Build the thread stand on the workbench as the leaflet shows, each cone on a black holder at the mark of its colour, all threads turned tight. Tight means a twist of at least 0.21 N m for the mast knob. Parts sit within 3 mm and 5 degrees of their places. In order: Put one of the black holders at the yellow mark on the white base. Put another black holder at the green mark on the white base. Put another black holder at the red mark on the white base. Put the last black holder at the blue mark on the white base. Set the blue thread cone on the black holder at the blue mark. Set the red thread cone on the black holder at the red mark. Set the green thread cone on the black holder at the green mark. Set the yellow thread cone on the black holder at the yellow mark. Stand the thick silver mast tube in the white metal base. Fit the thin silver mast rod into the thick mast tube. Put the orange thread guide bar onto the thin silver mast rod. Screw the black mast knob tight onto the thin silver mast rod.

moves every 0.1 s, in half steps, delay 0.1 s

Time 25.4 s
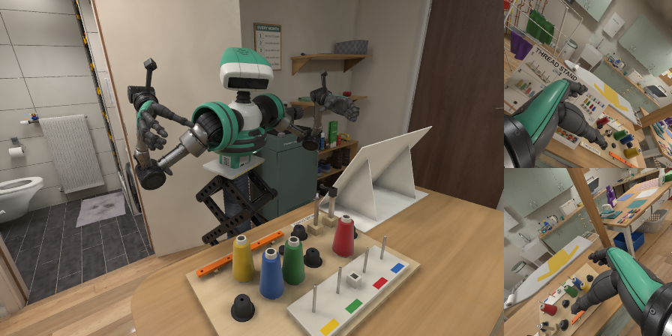C520 R455529396585544473468504405096t515488623i521606624m504606625r487607622l472604602e402585464 L581534475459528413409497542096t515512623i521394624m504394625r487393622l472396602e585588578

hold
R500496500 L500496500
R498486501e506494491 L498486501e495490497
R498476501e510486486 L498472501e490478498
R498464501e510476486 L498460501e488466499
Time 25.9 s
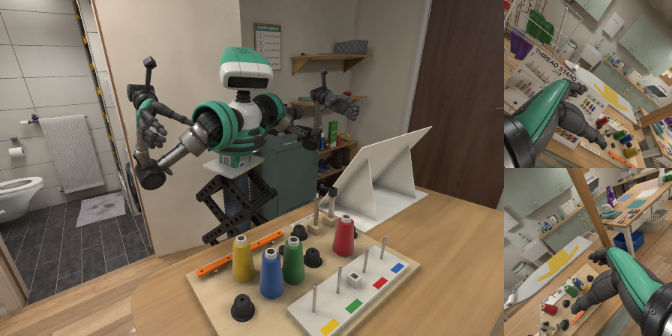C520 R455527396585544473468504405096t515488623i521606624m504606625r487607622l472604602e402584463 L581532475459528413409497542096t515512623i521394624m504394625r487393622l472396602e584588578

R498456501500500500500e506466485 L498456501e488460499
R500446502e505458481 L500448502e488454497
R500444502500500500500e505454479 L500444500e491450496
R500450500e503456486 L500450500e490452500
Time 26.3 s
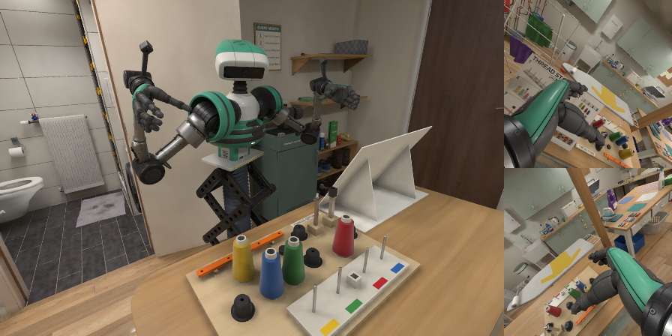C520 R455517396586544473468504405096t515488623i521606624m504606625r487607622l472604602e403577459 L581521475459528413409497542096t515512623i521394624m504394625r487393622l472396602e582579577

R502456500e504460493 L500456500500500498500e489456503
R500454500e504458491 L502456500e489456502
R500454500e504458491 L500454500e490456500
R500456498e504458493 L500456500e492456500
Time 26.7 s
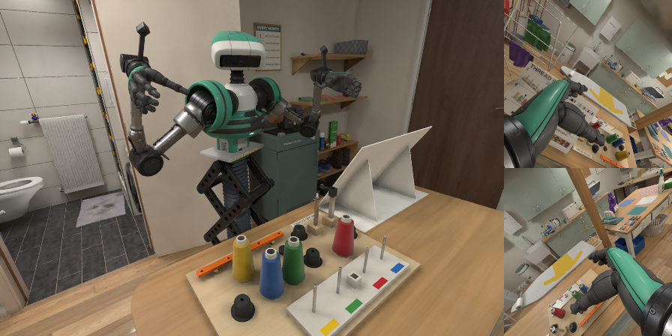C520 R455506396586544473468504405096t515488623i521606624m504606625r487607622l472604602e405565456 L581510475459529413409498542096t515512623i521394624m504394625r487393622l472396602e580566577

R502458500e505462495 L500460498e491458504
R502458500e505462495 L500460498e491458504
R502458500e505462495 L500458500e491458502
R500458500e508462494 L502460500500500502500e491460502
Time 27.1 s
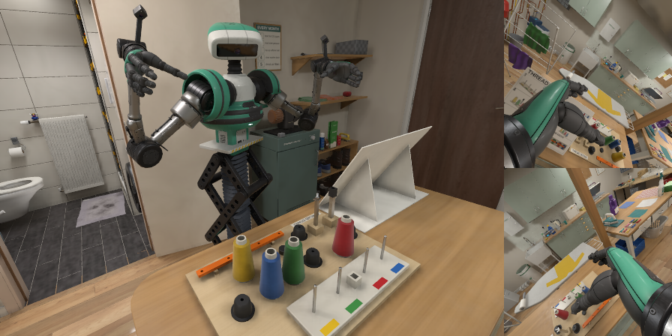C520 R455498396585544473468504405096t515488623i521606624m504606625r487607622l472604602e405559455 L581502475459528413409498542096t515512623i521394624m504394625r487393622l472396602e578559577

R500456500e508460492 L502458500e492460500
R500456498e508460492 L500458500e492458498
R502460499e510462494 L500460500e492458498
R502462500e512464495 L502462499e492460500
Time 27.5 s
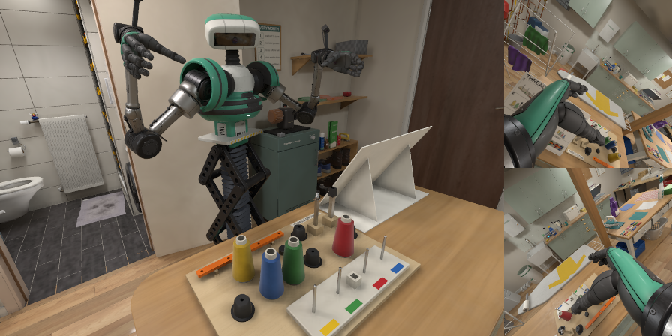C520 R455488396585544473468504405096t515488623i521606624m504606625r487607622l472604602e407550453 L581493475459528413409497542096t515512623i521394624m504394625r487393622l472396602e577551577

R500460500e514464491 L502460500e492460498
R500464500e518468492 L500464500e492464500
R502472499e519476496 L500474500e489470502
R500484498e520486494 L500484500e492482500
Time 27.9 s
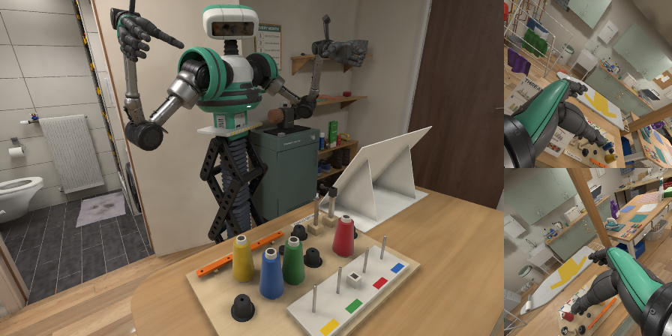C520 R455480396585544473468504405096t515488623i521606624m504606625r487607622l472604602e411542451 L581485475459528413409497542096t515512623i521394624m504394625r487393622l472396602e574541577

R500494500e516496492 L500494500e495494497
hold
hold
hold
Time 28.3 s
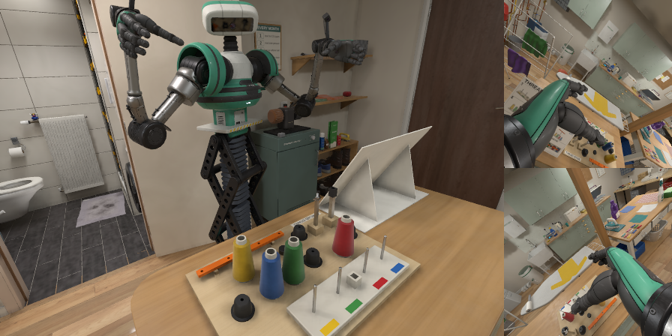C520 R455480396585544473468504405096t515488623i521606624m504606625r487607622l472604602e413542450 L581485475459528413409497542096t515512623i521394624m504394625r487393622l472396602e574541577

hold
B501500498
B507498490
B515494478
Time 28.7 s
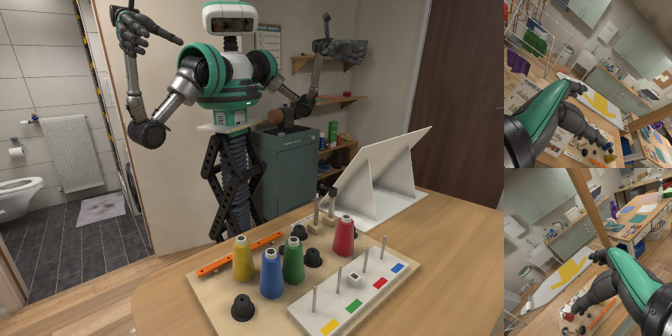C520 R454479396585544472467503406096t515488623i521606624m504606625r487607622l472604602e413542450 L581484474458528414410497543096t515512623i521394624m504394625r487393622l472396602e575540575

B524490466
L507504487502500500500 B531487455
B536485447
B539483442
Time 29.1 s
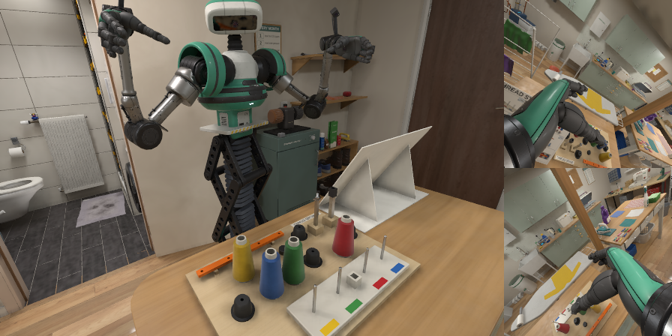C520 R444480389581544461455504411096t515488623i521606624m504606625r487607622l472604602e409542448 L580485450448528420416497554096t515512623i521394624m504394625r487393622l472396602e586540552

B540483440
B539484442
B535485448
B530487456
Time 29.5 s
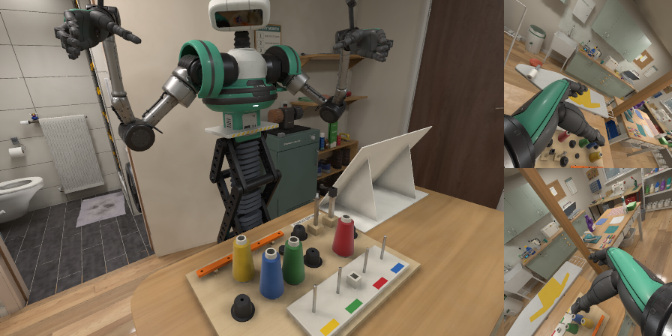C520 R429480382573544448441504419096t515488623i521606624m504606625r487607622l472604602e404542446 L573485419435528429426497567096t515512623i521394624m504394625r487393622l472396602e596540519

B523491466
B515495479
hold
L500494512
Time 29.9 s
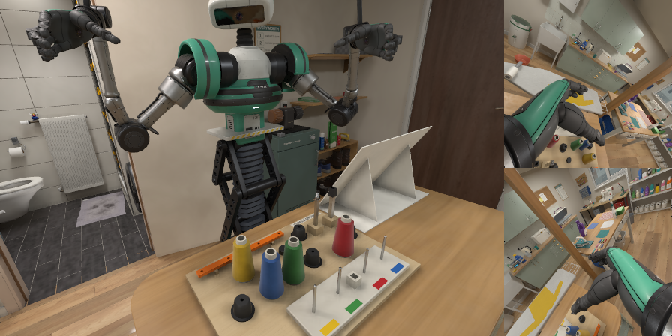C520 R422480379570545444436504423096t515488623i521606624m504606625r487607622l472604602e402541446 L568485406430529434431496572096t515512623i521394624m504394625r487393622l472396602e598540506

hold
hold
hold
hold
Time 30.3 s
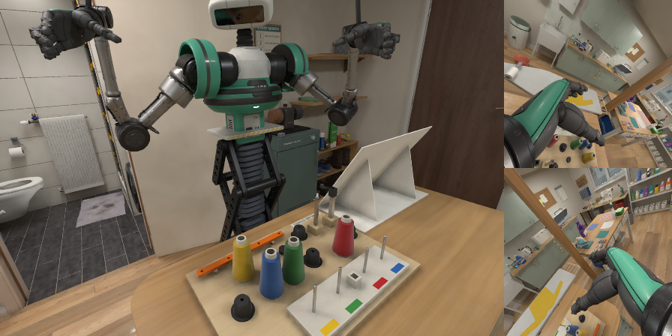C520 R422480380570544443436504423096t515488623i521606624m504606625r487607622l472604602e402541446 L568484408430528434430497572096t515512623i521394624m504394625r487393622l472396602e598540506

hold
hold
hold
E504503
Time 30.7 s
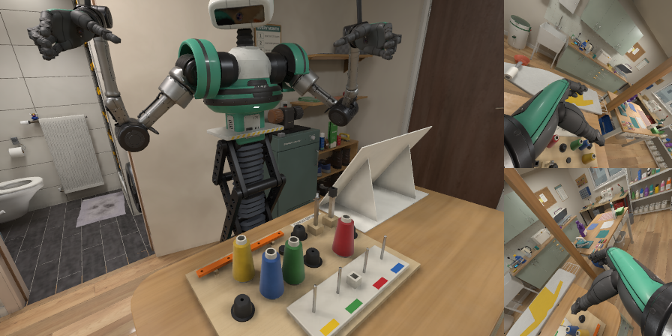C520 R422480380570544444436504423096t515488623i521606624m504606625r487607622l472604602e402541446 L568484408430528434430497572096t515512623i521394624m504394625r487393622l472396602e598540505

E524518
E553539
E577558
E583562
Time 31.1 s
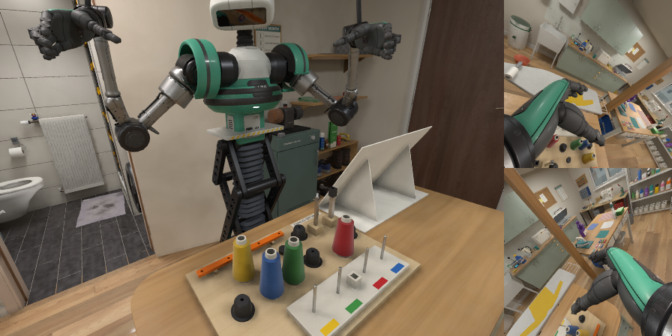C520 R422480380570544444436504423096t515488623i521606624m504606625r487607622l472604602e402541446 L568484408430528434430497572096t515512623i521394624m504394625r487393622l472396602e598540506

E565549
hold
hold
hold
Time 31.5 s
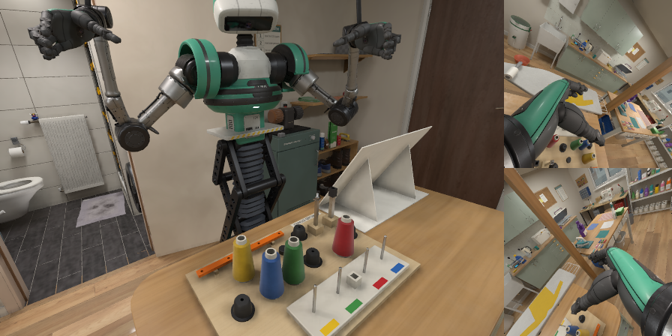C520 R422480380570544444436504423096t515488623i521606624m504606625r487607622l472604602e402541446 L568484408430528434430497572096t515512623i521394624m504394625r487393622l472396602e598540506

hold
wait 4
Ri501500500r500489501l500498501
Ri502500500m501500500r500458494l502476507
Ri502500500m502500500r502437467l506446496
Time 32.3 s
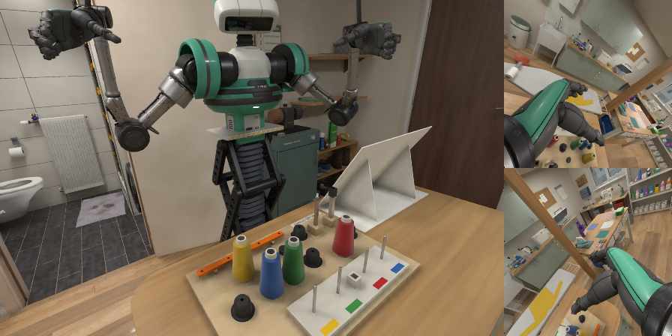C520 R422480380570544444436504423096t515488623i521606624m504606625r488604622l472604603e402541446 L568484408430528434430497572096t515512623i521394624m504394625r487393622l472396602e598540506

Rm502500500r503451448l507440468
Rl505463455
Rl501490466
hold
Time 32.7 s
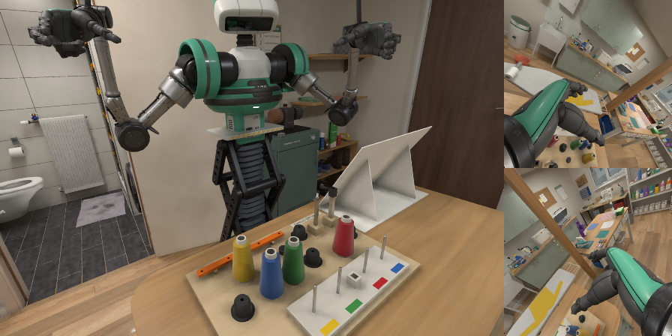C520 R422480380570544444436504423096t515488623i523606624m506606625r490540574l479538576e402541446 L568484408430528434430497572096t515512623i521394624m504394625r487393622l472396602e598540506

Rr500500498l500502495
R501502498r500501496l501501497
R505506489500498500500
R512514472502494501500r500500498l500500499
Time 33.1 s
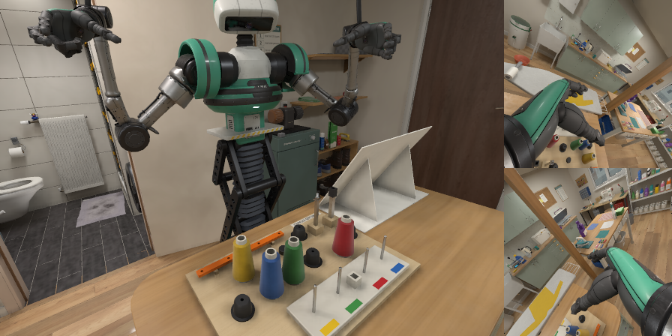C520 R422480380570544444436504423096t515488623i523606624m506606625r490540568l479539560e403542446 L568484408430528434430497572096t515512623i521394624m504394625r487393622l472396602e598540506

R521526452502492501500r500500499
R530540435501490502500
R539558424503488503500
R550576414503486505500
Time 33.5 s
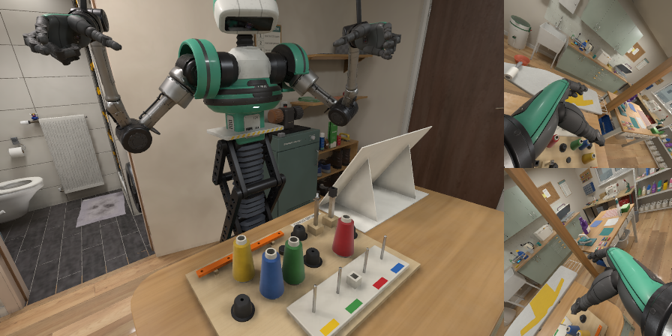C520 R427487369573546449441504419096t515488623i523606624m506606625r490540566l479539560e404544447 L568484408431528434430497572096t515512623i521394624m504394625r487393622l472396602e598540506

R561596411503484505500
R571616413502484507500
R581634422504484507500
R589646437504482509500e520524520
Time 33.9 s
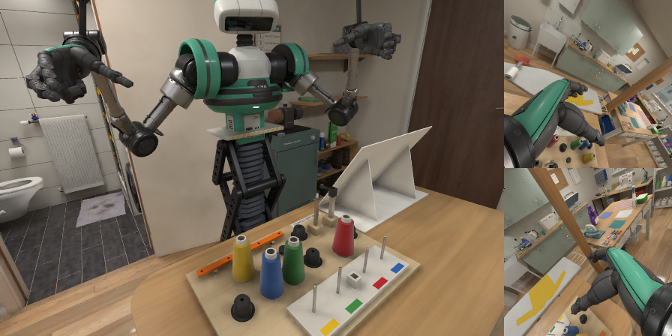C520 R438505352576550458450504414096t515488623i523606624m506606625r490540566l479539560e407547448 L568484408431528434430497572096t515512623i521394624m504394625r487393622l472396602e598540506

R595652453501482511500e517522521
R595652471499482510500e517522523
R591646491499484510500e519522522
R585632506499484510500e517518521
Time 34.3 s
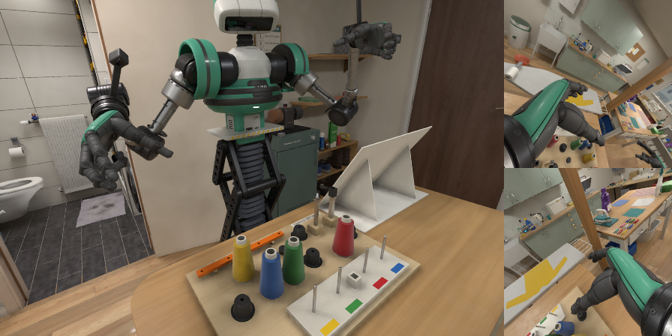C520 R458537341577557470462503408096t515488623i523606624m506606625r490540566l479539560e410551452 L568484408431528434430497572096t515512623i521394624m504394625r487393622l472396602e598540506

R574612516500486508500e514514518
R559588518498488506500e511510513
R541562515499490504500
R522534510
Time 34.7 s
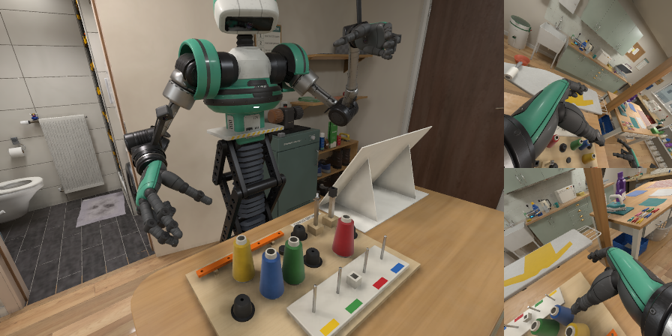C520 R475563344576562479473500404096t515488623i523606624m506606625r490540566l479539560e414555456 L568484408430528434430497572096t515512623i521394624m504394625r487393622l472396602e598540506

R509512505499498502500
hold
hold
hold
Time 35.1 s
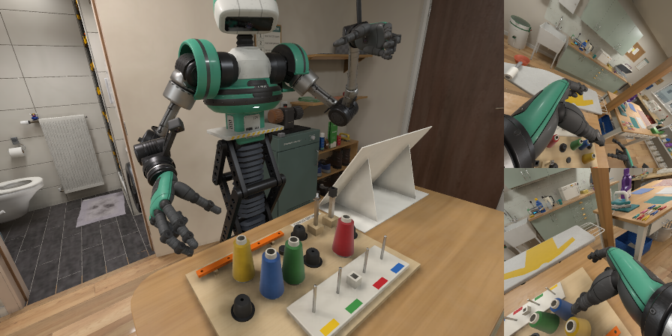C520 R476566345575563480475500403096t515488623i523606624m506606625r490540566l479539560e414555456 L568484408430528434430497572096t515512623i521394624m504394625r487393622l472396602e598540506

hold
hold
R498498499
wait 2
R500502500i500498501
R502516499500498500500t500506501i500491501m500494500
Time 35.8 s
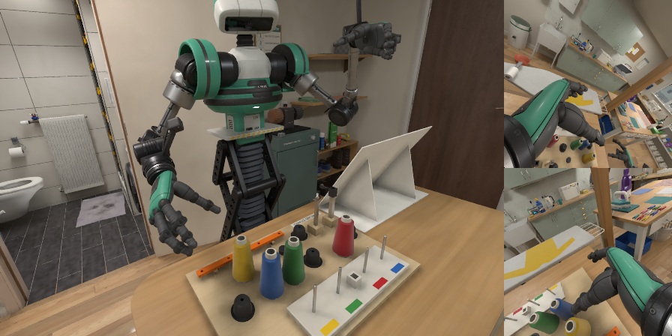C520 R476566344575563480474500403096t515488623i523605624m506606625r490540566l479539560e414555456 L568484408430528434430497572096t515512623i521394624m504394625r487393622l472396602e598540506

R505536495500496500500t500511501i500486501m500488500
R508562492501494498500t500512501i501488500m500488500
R511582489501490498500t500513500i501490500m500488500
R514594487500490500500t500512500i500489500m500488500
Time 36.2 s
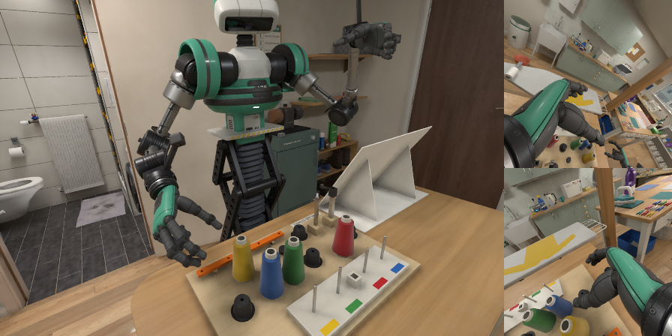C520 R478575343576562483478500402077t515500624i524591626m506594625r490540566l479539560e415555455 L568484408430528434430497572096t515512623i521394624m504394625r487393622l472396602e598540506

R514598487500490500500t500513500i500489500m500488500
R515586490500490500500t500504500i500499500m500498500
R517570492500494500500t501515499i499495500m500494499r500500498l500500498
R520550495t500502500i500498500m500496500r499500500l501500500
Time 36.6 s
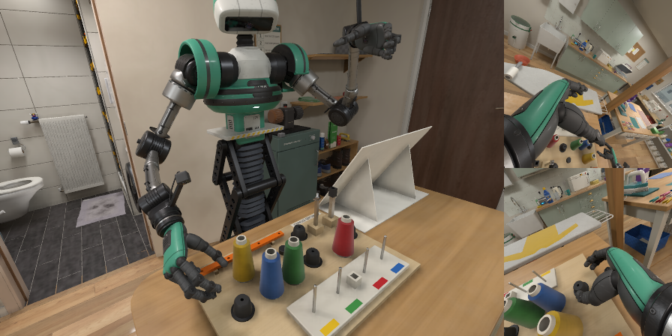C520 R481596340578562489486500401053t515514624i524581626m506583625r490540566l479539559e417555449 L568484408431528434430497572096t515512623i521394624m504394625r487393622l472396602e598540506

R521536497t500507499i500494499m500494499r500500499l500500499
R513518499500500500500t499497500i500500499m500499500r500500501l500500501
R504506499i500501500
hold
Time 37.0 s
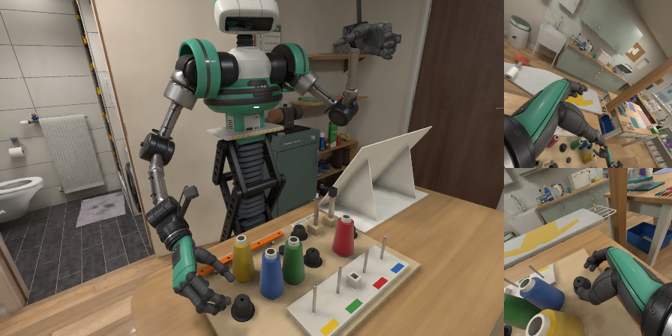C520 R484600340578562490486500401047t515516624i524578625m506579625r490540566l478539560e420556448 L568484408430528434430497572096t515512623i521394624m504394625r487393622l472396602e598540506

hold
R506510500
R515518498
R521524497499498502500
R522526496
